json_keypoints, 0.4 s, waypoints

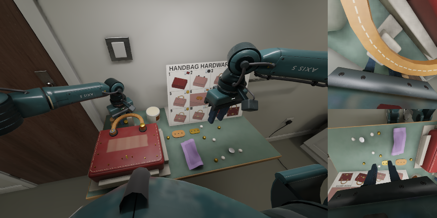R 353 -248 173, -1 0 -100, -18 98 0, 30. L 544 115 18, 0 0 -100, -51 86 0, 31. Base. Head -10 43. Camera 111 -15 479, 72 -13 -68, -18 -98 0
{"right": {"points": [354.3, -247.8, 292.6, 357.9, -272.7, 172.6, 348.8, -223.7, 172.6]}, "left": {"points": [543.0, 114.9, 138.3, 530.6, 136.9, 18.3, 556.5, 93.3, 18.4]}, "base": [0.0, 0.0, 0.000], "head": [-0.176, 0.751]}

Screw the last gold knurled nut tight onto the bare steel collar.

{"right": {"points": [354.3, -247.8, 292.6, 357.8, -272.6, 172.7, 348.7, -223.6, 172.6]}, "left": {"points": [543.3, 115.4, 129.9, 531.0, 137.4, 9.9, 556.9, 93.8, 9.9]}, "base": [-0.1, -0.1, 0.000]}
